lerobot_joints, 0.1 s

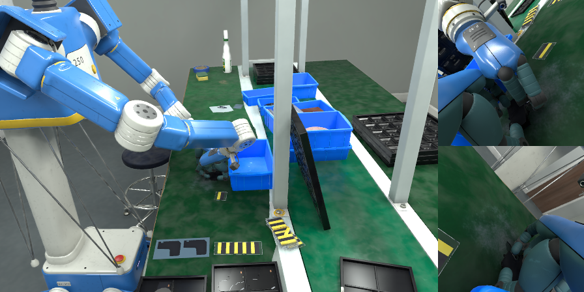R joints 55 25 -68 57 -76 85 46, 503 -55 692, 5 22 -97, -96 28 2, 15, tips 17 26 106, 18 67 107, 6 44 63. L joints 29 28 -61 104 5 -60 53, 494 -16 703, 11 -5 -99, -90 41 -12, 18, tips 17 -23 106, 17 -70 108, 7 -44 74. Torso joints 571. Base. Camera 607 -1076 1345, -7 89 -46, 100 5 -5
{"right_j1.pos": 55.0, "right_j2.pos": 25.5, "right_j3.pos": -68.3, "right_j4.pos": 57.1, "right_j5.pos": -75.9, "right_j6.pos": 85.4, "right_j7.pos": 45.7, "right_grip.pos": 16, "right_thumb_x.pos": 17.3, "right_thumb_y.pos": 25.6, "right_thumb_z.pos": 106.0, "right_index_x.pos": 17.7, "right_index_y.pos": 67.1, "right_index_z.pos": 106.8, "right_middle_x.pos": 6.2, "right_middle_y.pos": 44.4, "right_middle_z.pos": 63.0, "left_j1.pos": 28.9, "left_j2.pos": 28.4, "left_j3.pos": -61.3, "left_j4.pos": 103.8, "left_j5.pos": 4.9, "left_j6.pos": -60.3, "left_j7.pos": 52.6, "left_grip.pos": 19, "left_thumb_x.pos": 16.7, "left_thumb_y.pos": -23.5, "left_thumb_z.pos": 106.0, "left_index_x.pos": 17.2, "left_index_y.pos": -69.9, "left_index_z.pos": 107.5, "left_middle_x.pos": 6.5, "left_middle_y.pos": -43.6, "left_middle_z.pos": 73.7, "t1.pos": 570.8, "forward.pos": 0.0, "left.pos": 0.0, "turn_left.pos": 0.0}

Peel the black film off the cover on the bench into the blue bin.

{"right_j1.pos": 54.7, "right_j2.pos": 24.7, "right_j3.pos": -68.6, "right_j4.pos": 55.4, "right_j5.pos": -76.0, "right_j6.pos": 85.5, "right_j7.pos": 44.5, "right_grip.pos": 0, "right_thumb_x.pos": 17.7, "right_thumb_y.pos": 35.5, "right_thumb_z.pos": 102.9, "right_index_x.pos": 19.4, "right_index_y.pos": 56.4, "right_index_z.pos": 102.9, "right_middle_x.pos": 6.3, "right_middle_y.pos": 44.5, "right_middle_z.pos": 63.0, "left_j1.pos": 28.3, "left_j2.pos": 28.3, "left_j3.pos": -61.1, "left_j4.pos": 103.4, "left_j5.pos": 3.1, "left_j6.pos": -58.6, "left_j7.pos": 53.2, "left_grip.pos": 4, "left_thumb_x.pos": 18.5, "left_thumb_y.pos": -28.6, "left_thumb_z.pos": 105.5, "left_index_x.pos": 17.1, "left_index_y.pos": -69.5, "left_index_z.pos": 107.4, "left_middle_x.pos": 6.6, "left_middle_y.pos": -43.7, "left_middle_z.pos": 73.7, "t1.pos": 570.2, "forward.pos": 0.0, "left.pos": -0.1, "turn_left.pos": 0.0}
